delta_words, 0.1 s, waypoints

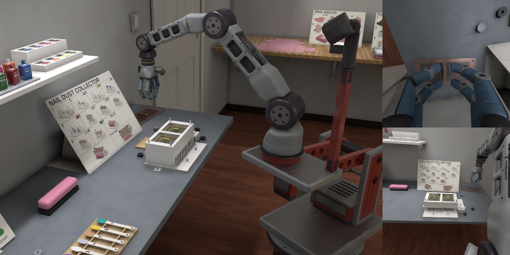R -197 632 1809, 0 100 0, -47 0 -88, 18, tips 18 -17 146, 18 16 146, -18 16 146, -18 -16 146. Base. Camera 1530, 0 40 92, 100 0 0

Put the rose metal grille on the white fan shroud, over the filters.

R left 35 down 52 away 19 tipaway 0 open 2t500499500i500502500m500501500r500498500 B499500500
